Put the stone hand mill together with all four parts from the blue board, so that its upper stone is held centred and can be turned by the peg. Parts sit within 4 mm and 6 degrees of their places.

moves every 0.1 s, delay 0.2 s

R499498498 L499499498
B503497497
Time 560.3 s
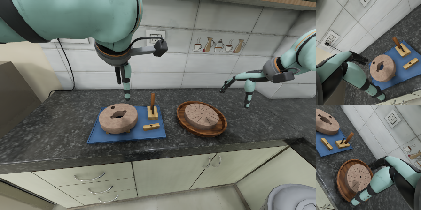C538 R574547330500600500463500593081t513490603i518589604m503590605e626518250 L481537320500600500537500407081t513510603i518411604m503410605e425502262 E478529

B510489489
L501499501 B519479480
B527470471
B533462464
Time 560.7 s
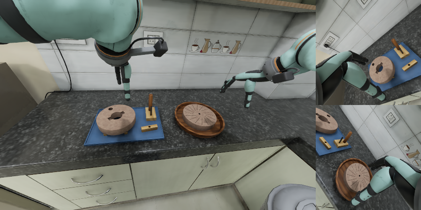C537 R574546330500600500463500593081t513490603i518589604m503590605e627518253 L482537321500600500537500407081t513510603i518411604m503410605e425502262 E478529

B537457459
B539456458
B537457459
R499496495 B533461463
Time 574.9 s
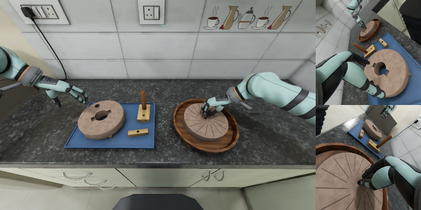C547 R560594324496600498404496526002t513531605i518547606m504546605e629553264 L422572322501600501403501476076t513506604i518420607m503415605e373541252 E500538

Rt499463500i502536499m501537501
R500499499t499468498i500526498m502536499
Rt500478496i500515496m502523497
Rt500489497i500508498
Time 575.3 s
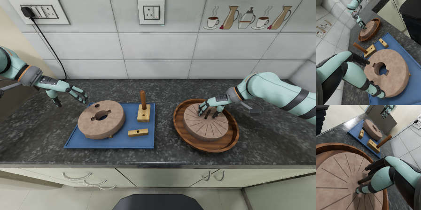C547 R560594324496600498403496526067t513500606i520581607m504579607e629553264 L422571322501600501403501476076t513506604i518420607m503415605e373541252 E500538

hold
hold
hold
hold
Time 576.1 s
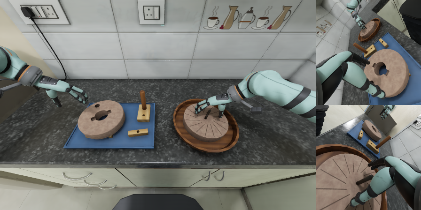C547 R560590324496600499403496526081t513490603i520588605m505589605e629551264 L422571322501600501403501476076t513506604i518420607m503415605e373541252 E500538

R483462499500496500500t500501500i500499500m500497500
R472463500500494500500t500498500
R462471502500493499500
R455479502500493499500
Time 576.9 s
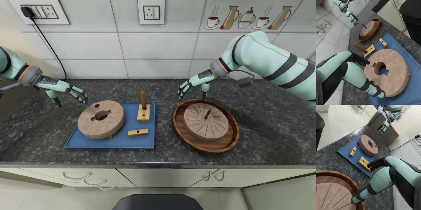C547 R534569326498600498401498511079t513494605i520585605m505585605e616545282 L422572322501600501403501476076t513506604i518420607m503415605e373541252 E500538

R450499501501493501500
R450499502501493500500
R450499502501494500500
R450499501501494501500 L501499499
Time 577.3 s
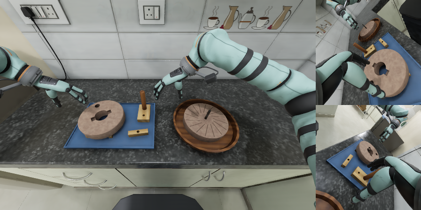C547 R509568327499600498400499499079t513494605i520585605m505585605e594545297 L422572322501600501403501476076t513506604i518420607m503415605e373541252 E500538

R450499501501493501500 L501505499
R451499502501493501500 L502512499
R451499502501494501500 L501517499
R450499502501494500500 L501520499
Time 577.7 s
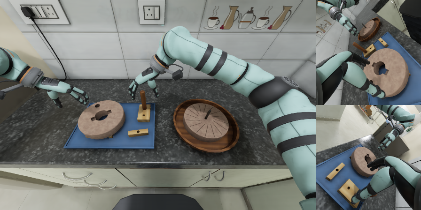C547 R486568328500600498401499489079t513494605i520585605m505585605e573544304 L423575322501600501403501476076t513506604i518420607m503415605e373542252 E500538

R450501502502494500500 L502521499
R453504502502494501500 L502520499
R462514501501495501500 L501517499
R473524501501497501500 L501513499
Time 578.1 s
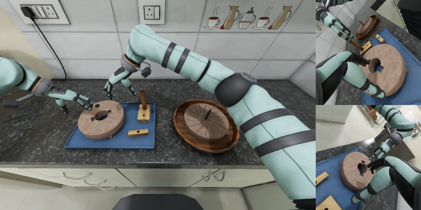C547 R464569330501600499402500479079t513494605i520585605m505585605e548542303 L423584322501600501403501476076t513506604i518420607m503415605e373546251 E500538

R484532501 L502506499
R493534500
R498528500501500501500
R500520499
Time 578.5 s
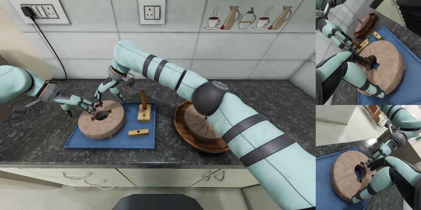C547 R455583330500600499403500476079t513494605i520585605m505585605e539549300 L423588322501600501403501476076t513506604i518420607m503415605e373548251 E500538

R500510499
R501502499
hold
hold
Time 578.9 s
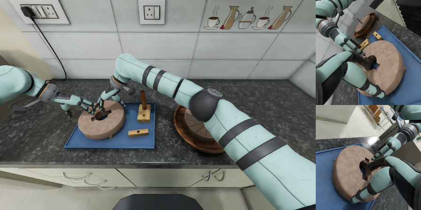C547 R454589330500600500403500476079t513494605i520585605m505585605e538552300 L423588322501600501403501476076t513506604i518420607m503415605e373548251 E500538

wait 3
R502498498
hold
R502498499
hold
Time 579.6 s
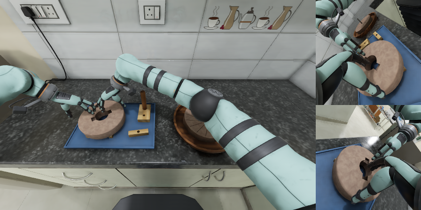C547 R455589330500600500403500476079t513494605i520585605m505585605e538552300 L423588322501600501403501476076t513506604i518420607m503415605e373548251 E500538

hold
R502506498e499501500 L502506500499501501500
R502514498 L503514500
R502517499 L503517500
R501517499 L502517499
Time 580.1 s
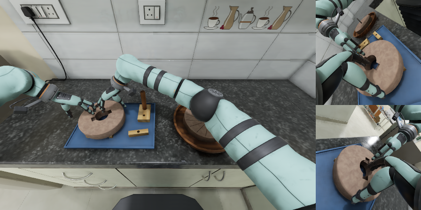C547 R455591330500600500403500476079t513494605i520585605m505585605e539553300 L423591323500600500403500477076t513506604i518420607m503415605e373550253 E500538

R501518498 L501517499
R501517498 L500517498
R501514498 L501515498
R502511498 L501512499i500496499
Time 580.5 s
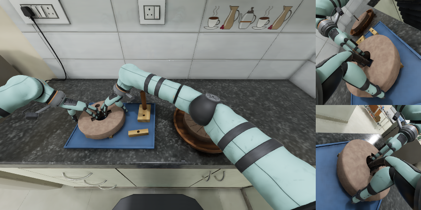C547 R455599330500600500403500476079t513494605i520585605m505585605e538558299 L423599323500600499403500477076t513506604i518419607m503415605e374554252 E500538

R502506499 L500508499i501497498
Rt500501500i500497501 Lt500497501i501498499
R501501499 Li501500499
Rt500501500m500497500 Li501498500m500502500
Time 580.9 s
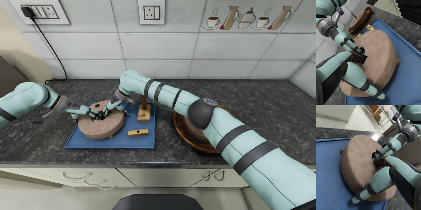C547 R455603330500600500403500476081t513492604i520587604m505585605e538560299 L423604323500600500403500477081t513509604i517414605m503415605e374556253 E500538

R502500499m500495500 Lt501500500m500505500
Rm500495500 Lt501500500i500499500
Rm500495500 L502499499t500501500m500505500
Rm500495500 Lt499490502i500507502m500502500
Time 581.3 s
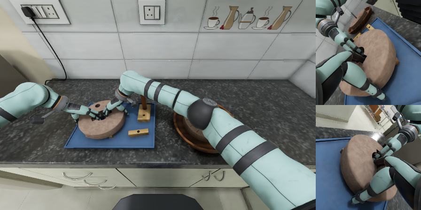C547 R455604330500600500403500476079t513493604i520586605m505582605e538560299 L423604323500600500403500477081t513509604i518412605m504418605e374557253 E500538

Rt500502501m500499500 Lt500471504i500518504m500507500
Rt500519502i500490502m500492500 Lt502453500i500528503m500512499
Rt501537501i499481503m500485499 Lt502447498i500531502m500515499
Rt502550495i499474502m499478496 Li500532501m500516498
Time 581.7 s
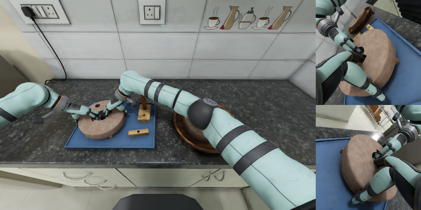C547 R455604330500600500403500476078t513492604i520586605m505579605e538560299 L423604323500600500403500477079t513508604i517414605m504420605e374556253 E500538

Rm499477496 Lt501459496i500532502m500517498
Rt502541494i500476501m499476495
Li500529501m499518498
hold
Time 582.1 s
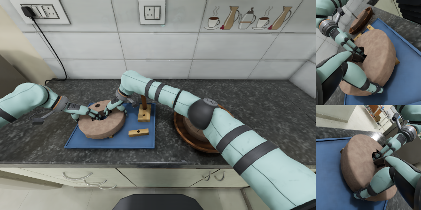C547 R455604330499600500403499476064t513502605i518579605m506578605e539560299 L423604323501600500403501476066t514498606i516419606m504421605e374557252 E500538

R502498499 L503498499
R502492499 L503492499
R502485498 L503485499
R504474497501501500500i500481502m498476496 L505474500500501502500t500461496
R506463494501502500500 L507464498500503502500
R509455492501503500500 L510452498501504502500
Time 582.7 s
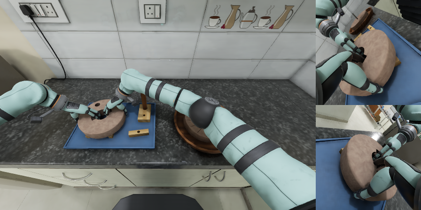C548 R456600329499600500403499477064t513502605i519580606m507578605e541558298 L424600322501600499403501477065t514498606i516419606m504421606e374554251 E500538

R512445492500504499500e511471506 L512446499501505501500
R515444493500505499500e513468506 L515447500500506501500
R518449494500506499500e516471504 L518451502499507502500
R527455494500506499500e525476503 L527457502500507502500t499462496i502528501
